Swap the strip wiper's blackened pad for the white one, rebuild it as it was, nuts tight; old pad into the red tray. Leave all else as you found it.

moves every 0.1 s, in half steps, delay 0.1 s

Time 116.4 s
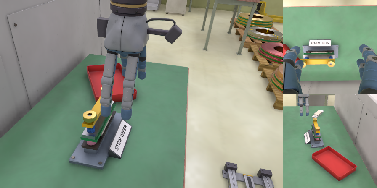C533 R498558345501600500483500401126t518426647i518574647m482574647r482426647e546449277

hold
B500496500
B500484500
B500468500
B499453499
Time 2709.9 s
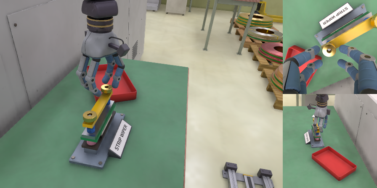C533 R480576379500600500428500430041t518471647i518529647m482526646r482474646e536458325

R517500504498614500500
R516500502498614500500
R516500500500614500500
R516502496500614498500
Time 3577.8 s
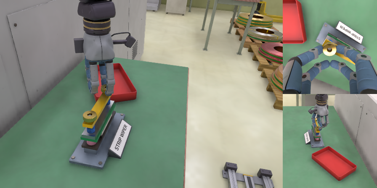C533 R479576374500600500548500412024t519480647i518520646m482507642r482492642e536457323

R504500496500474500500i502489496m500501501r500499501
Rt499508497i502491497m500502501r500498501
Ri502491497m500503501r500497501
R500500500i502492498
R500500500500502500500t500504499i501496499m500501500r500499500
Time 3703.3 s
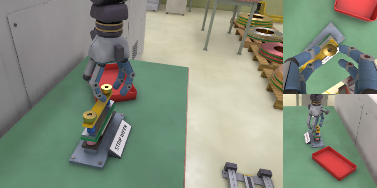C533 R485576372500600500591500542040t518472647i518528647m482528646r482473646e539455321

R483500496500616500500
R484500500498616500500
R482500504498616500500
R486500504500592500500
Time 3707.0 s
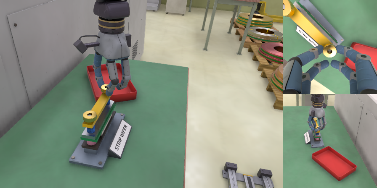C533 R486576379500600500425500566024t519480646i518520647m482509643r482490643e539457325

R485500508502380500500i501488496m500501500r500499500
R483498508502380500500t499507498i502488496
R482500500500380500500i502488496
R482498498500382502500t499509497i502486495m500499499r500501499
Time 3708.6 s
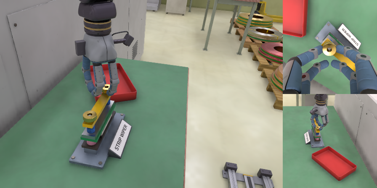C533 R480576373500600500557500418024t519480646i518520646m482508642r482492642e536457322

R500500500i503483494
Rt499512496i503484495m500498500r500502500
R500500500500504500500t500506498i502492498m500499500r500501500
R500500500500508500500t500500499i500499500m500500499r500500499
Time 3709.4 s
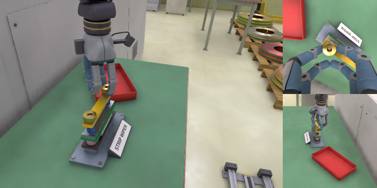C533 R479576374500600500536500407028t518478647i518522647m482508642r482492642e536457323

R500500516498606500500t500496499i500505499m500506500r500494500
R500500516500612498500t500492500i500507500m500515503r500486503
R504500518500614498500t500493500i500505500m500516504r500484504
R508502515500614500500t500497500i500503500m500514503r500487503
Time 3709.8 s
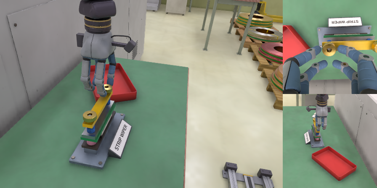C533 R479576377500600500462500408040t518471646i518527647m482519645r482481645e535458325

R512500515498614500500t500501500m500508502r500492502
R513500511498614500500
R515500508498614500500m500502501
R515500504500614500500
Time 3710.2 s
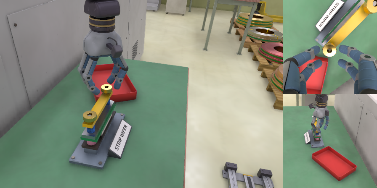C533 R482576380500600500407500463040t518472646i518528647m482527647r482473646e536458326

R516500502500614500500m500501500r500499500
R518500500500614498500
R518500496498614500500
R515502492498614500500
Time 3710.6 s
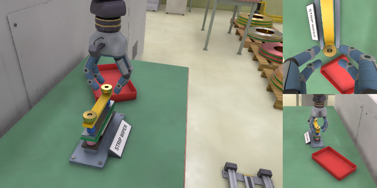C533 R485576380500600500409500541040t518472646i518528647m482528647r482472647e538457325

R513500488500612500500
R511500489500612500500
R507500489498590500500
R503500494498548500500
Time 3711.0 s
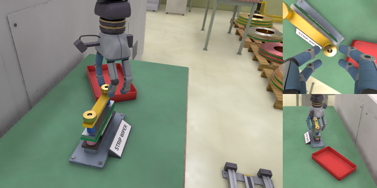C533 R487576378500600500455499589040t518472646i518528647m482528647r482472647e540456324

hold
hold
hold
Rt500503500i500497500m500497500r500503500
Rt500507500i500495500m500495500r500505500
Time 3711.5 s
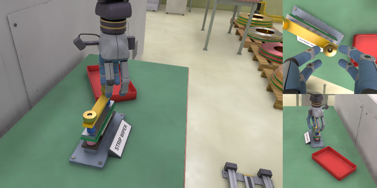C533 R487576377500600500466500594039t518472646i518528647m482528647r482473647e540456324

Rt500510500
Rt500505500i500495500m500495500r500505500
Rt500504500i500495500m500495500r500505500
Rt500499500i500495500m500495500r500505500
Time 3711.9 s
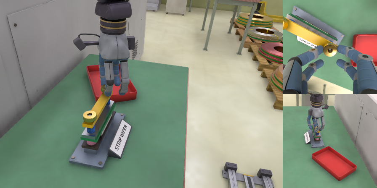C533 R487576377500600500466500594028t518479647i518523647m482522647r482478647e540456324

Rt500503499i500496499m500497499r500503499
Rt500507497i500491496m500493497r500507497
Rt500512496i500486495m500488495r500511495
Ri500486495r500511496
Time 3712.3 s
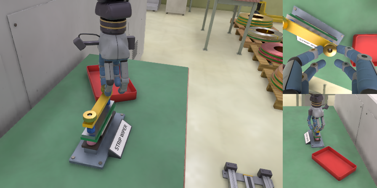C533 R487576377500600500466500594025t518480646i518521646m482514644r482486644e540456324

R500500500500496500500t500512496i500485495m500492497r500508497
R500500502500486500500i500484495
R499500506500470500500
R497500508500450500500m500498500r500502500
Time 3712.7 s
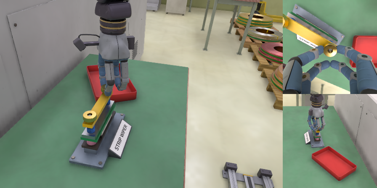C533 R487576378500600500457500590024t519481646i518521646m482507642r482493642e540456324

R493500509502426500500t500512496i500483494
R489500511502402500500
R485500510502388500500i500485494
R485500510500384500500t499511497i500486496m500500499r500500499
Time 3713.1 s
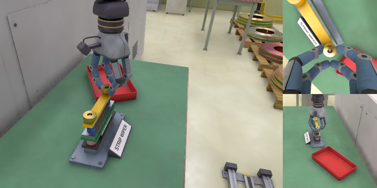C533 R485576379500600500412500548023t520481646i518520646m482507642r482493642e538457325

R485498508502382500500t498509497i500488496m500501500r500499500
R483498506502382502500i501490497m500502501r500498501
R482498500502382502500t498508497i501491497m500503501r500497501
R482500498500382502500i501492497m500503501r500497501
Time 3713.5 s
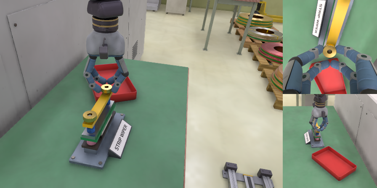C533 R482576380500600500405500469024t519480647i518520646m482509643r482491643e537458326

R483500492502382500500i501491497
R485500490502382500500t499510497i501489497m500499500r500501500
R490500483502382500500t500511496i501488496
R490500483500382502500t500512496i501486496m500496499r500504499
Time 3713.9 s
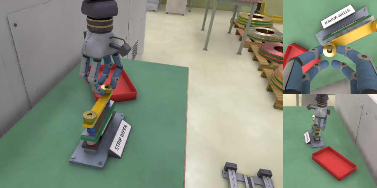C533 R479576378500600500459500409024t519480647i518520646m482510643r482490643e535458325

R496500482500382500500i501488496m500498499r500502499
R500500482500382500500i501487496
R500498482500394502500t498511496i501488496
R504500485500416500500t499508497i502492497m500504501r500496501
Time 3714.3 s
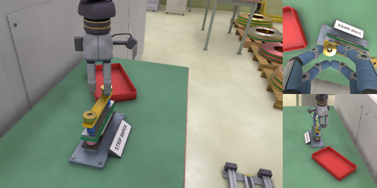C533 R479576374500600500536500407024t520480647i518520646m482508642r482492642e536457323

R503500492500446500500i502491497
R499500494500474500500t499509497i502491497m500502501r500498501
Rt499512495i502488496m500497499r500503499
Rt499513495i502486495m500495498r500505498
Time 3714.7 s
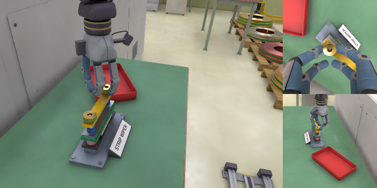C533 R479576373500600500558500419024t519480647i518520646m482510643r482490643e536457322

Ri502485495m500495498r500505498
R500500500500504500500t500507498i501493498m500499500r500501500
R500500500500508500500t500499500i500500501m500503501r500497501
R500500502500520500500i500501500
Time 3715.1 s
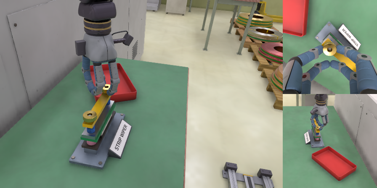C533 R479576373500600500557500418024t519480647i518520646m482507642r482493642e536457322

R498500504500536500500t500499500i500501500m500504501r500496501
R497500508500560500500
R497500512500588500500t500499500i500502500m500503501r500497501
R498500516498608500500t500496500i500505500m500506501r500494501
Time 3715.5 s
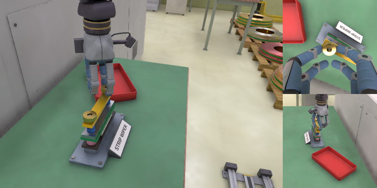C533 R479576375500600500519500402029t519477647i518522646m482511643r482489643e535457323

R500500518498616500500t500493499i500507500m500513502r500487502
R504500518498616500500m500513502r500487502
R510500515500616498500t500498499i500503500m500511502r500489502
R512500513500616498500
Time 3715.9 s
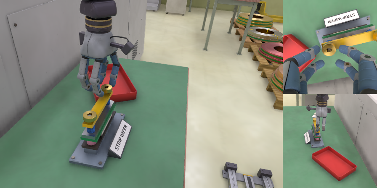C533 R480576378500600500442500418041t519471646i518528646m482524645r482476645e535458325

R513500511500616500500t500501500m500504501r500496501
R515500508498616500500m500502501r500498501
R517500506498616500500
R516502502500616500500
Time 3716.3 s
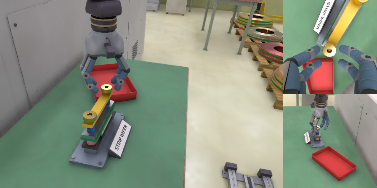C533 R483576380500600500401500486041t519472646i518528646m482528646r482472646e537458326

R518500498500616500500
R517500494498616500500
R515500492498616500500
R513500488500616500500
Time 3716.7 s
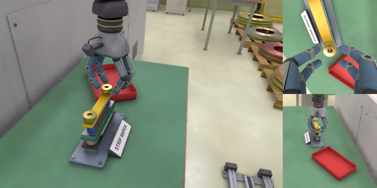C533 R486576379500600500422500562040t519472646i518528646m482528647r482472647e539457325

R511500487500616500500
R508500483498616500500
R504502483498616500500
R500500482498616498500
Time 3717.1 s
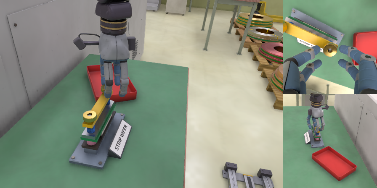C533 R488576376499600500491500600040t519472646i518528646m482528647r482472647e540455323

R496500482498616498500
R492500485500616500500
R490500485500616500500
R488500487500616500500
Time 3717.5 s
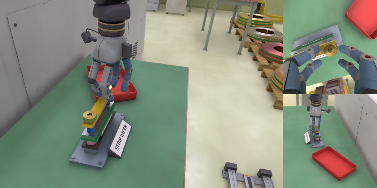C533 R487576373500600500566500575040t519472646i518528646m482528647r482472647e540455321

R485500490498616500500
R483500494498616500500
R484500498498616500500
R484500500500616500500
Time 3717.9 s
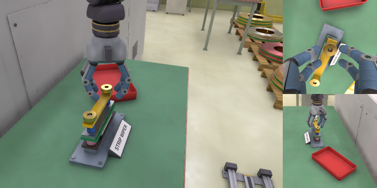C533 R483576371500600500600500503040t519472646i518528646m482528647r482472647e538455321

R482500504500616500500
R486500504498590500500
R492500503498548500500
hold
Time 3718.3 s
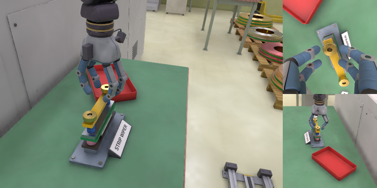C533 R481576372499600500584500445040t519472646i518528646m482528647r482472647e537456322

hold
hold
Rt500502500i500497500m500497500r500503500
Rt500506500i500494500m500495500r500505500
Rt500509500i500490500
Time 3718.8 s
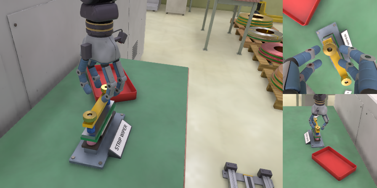C533 R481576372500600500583500445036t519474646i518526646m482526647r482474647e537456322

Rt500504500i500496500m500495500r500505500
Rt500504500i500496500m500495500r500505500
Rt500499500i500501500m500495500r500505500
Rt500504499i500494498m500496498r500504498
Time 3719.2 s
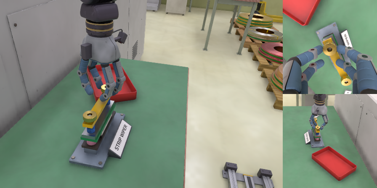C533 R481576372500600500583500445027t519479646i518522647m482521647r482479647e537456322

Rt500508497i500488496m500491496r500509496
Rt500512496i500482494m500487494r500513494
Rm500489496r500511496
R502500500500496500500t500511497m500492498r500508498
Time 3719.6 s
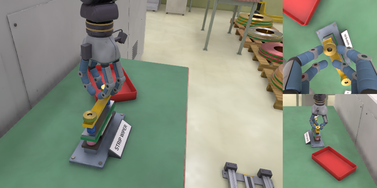C533 R481576372500600500583500445024t519480646i518520646m482509642r482491641e537456322

R502500500500486500500m500497500r500503500
R504500498500470500500
R508500497502450500500
R512500497502426500500
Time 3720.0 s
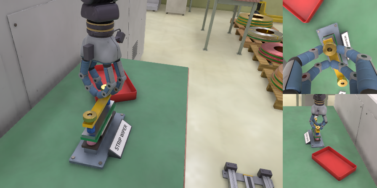C533 R482576372500600500593500462024t519480646i518520646m482507642r482493642e537456321

R516500498500402500500
R516500500500388500500
R517500504502382500500i500485495m500500499r500500499
R515500508502380500500t499510496i500486495m500501500r500499500
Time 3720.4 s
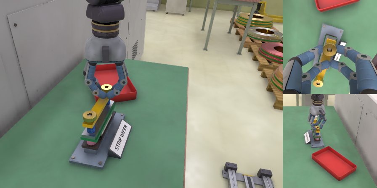C533 R485576372500600500594500534024t520480646i518520646m482507642r482493642e539455321

R513500511500380500500t499509497i500486496
R512500513500380500500
R510498515502382502500t499510497i501483495m500498500r500502500
R508500515502380500500t499511496i501483494
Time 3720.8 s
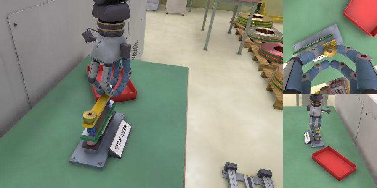C533 R487576374500600500539500592024t519481646i518521647m482508642r482492642e540455322

R502500518500380500500t499510496
R496500519500380500500t499509497i501485495m500501500r500499500
R498500516500382500500t499508498i501487496m500502501r500498501
R492500515502382500500t499507497i501488496m500503501r500497501
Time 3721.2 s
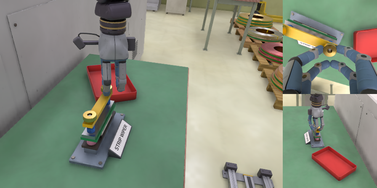C533 R487576378500600500458500591024t519480646i518520647m482508642r482492642e540456324

R491500513502380500500i501489496m500503501r500497501
R487500512502380500500t499506498i501490497m500503501r500497501
R485500508500380500500t499508497i501488496m500501500r500499500
R483500506500380500500t499510496i501484494m500496498r500504498
